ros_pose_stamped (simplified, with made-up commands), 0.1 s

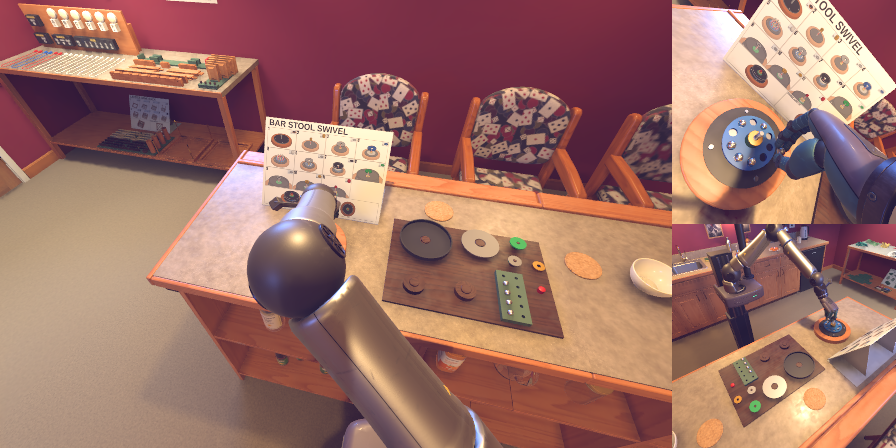R 593 348 119, 0 0 -100, 99 16 0, 8, tips 15 34 124, 23 56 124, 6 59 126, -10 43 56, -22 41 51. Base. Camera 20 174 774, 67 15 -73, 22 -98 0
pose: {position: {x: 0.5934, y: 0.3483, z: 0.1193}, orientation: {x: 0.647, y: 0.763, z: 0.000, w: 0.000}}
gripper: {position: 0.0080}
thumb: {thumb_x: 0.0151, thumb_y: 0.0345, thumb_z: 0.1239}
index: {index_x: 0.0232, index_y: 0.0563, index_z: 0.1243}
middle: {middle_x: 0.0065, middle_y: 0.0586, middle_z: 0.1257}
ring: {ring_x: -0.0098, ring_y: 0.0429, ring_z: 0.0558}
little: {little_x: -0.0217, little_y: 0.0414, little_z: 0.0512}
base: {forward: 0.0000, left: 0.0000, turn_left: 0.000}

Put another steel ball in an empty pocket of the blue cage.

pose: {position: {x: 0.5933, y: 0.3501, z: 0.1043}, orientation: {x: 0.647, y: 0.762, z: 0.000, w: -0.001}}
gripper: {position: 0.0000}
thumb: {thumb_x: 0.0142, thumb_y: 0.0420, thumb_z: 0.1217}
index: {index_x: 0.0230, index_y: 0.0553, index_z: 0.1241}
middle: {middle_x: 0.0062, middle_y: 0.0516, middle_z: 0.1227}
ring: {ring_x: -0.0102, ring_y: 0.0423, ring_z: 0.0560}
little: {little_x: -0.0213, little_y: 0.0414, little_z: 0.0512}
